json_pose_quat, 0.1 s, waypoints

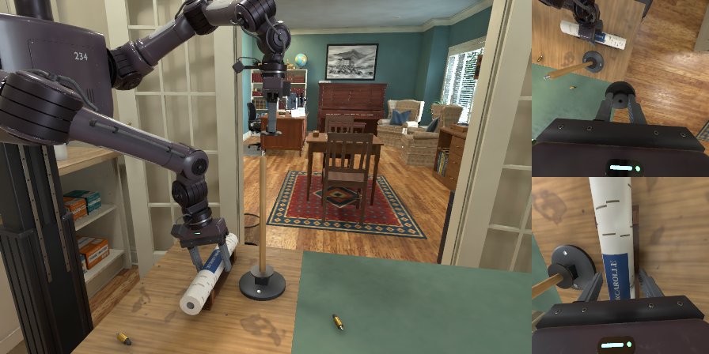R 489 34 37, 24 4 -97, -95 -17 -25, 64. L 579 203 376, -1 0 -100, -34 94 0, 27. Base. Camera 842 -543 473, -34 90 -29, 94 35 1
{"right": {"position": [0.489, 0.034, 0.037], "rotation": [0.094, -0.762, 0.636, -0.080], "gripper": 0.064}, "left": {"position": [0.579, 0.203, 0.376], "rotation": [0.003, 0.174, -0.985, 0.000], "gripper": 0.027}, "base": [0.000, 0.000, 0.000]}

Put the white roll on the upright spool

{"right": {"position": [0.489, 0.033, 0.037], "rotation": [0.090, -0.762, 0.636, -0.078], "gripper": 0.042}, "left": {"position": [0.579, 0.204, 0.376], "rotation": [0.002, 0.173, -0.985, -0.002], "gripper": 0.000}, "base": [0.000, 0.000, 0.001]}
